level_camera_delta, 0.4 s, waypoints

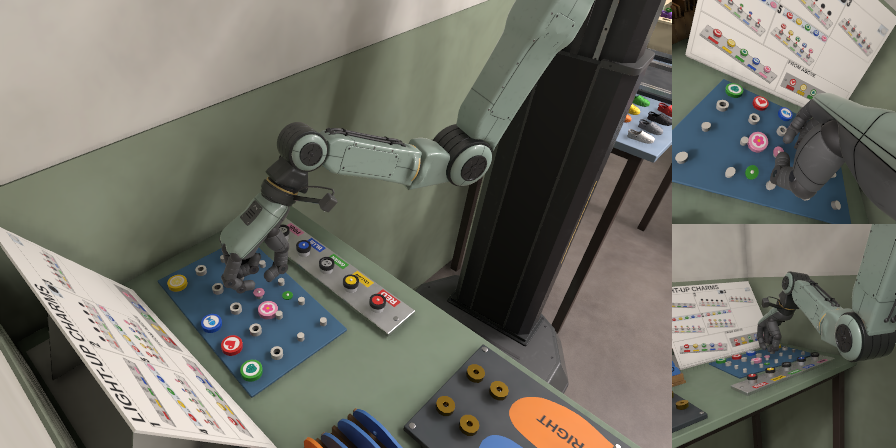R -129 679 623, 7 99 -10, -85 1 -53, 8, tips 22 37 128, 24 75 130, 8 52 89, -13 49 80. Camera 1535, 1 65 76, 100 -1 0

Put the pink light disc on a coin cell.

R497519495500500500499t500500500i500500500m500501501r500500500
